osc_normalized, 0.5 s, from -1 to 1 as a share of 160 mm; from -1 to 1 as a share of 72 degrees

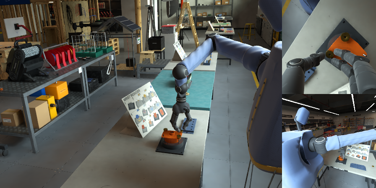R 539 -330 113, 1 0 -100, 79 61 0, 21, tips 0 -23 175, 15 23 178, -15 18 177. Base. Camera 282 1134 871, 31 -89 -33, -95 -31 -5

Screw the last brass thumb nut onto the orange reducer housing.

[0.056, -0.369, 0.174, 0.000, 0.000, 0.000, 0.59, 0.000, -0.025, 0.007, 0.000, 0.020, 0.000, 0.000, 0.052, 0.006, 0.000, 0.000, 0.000]
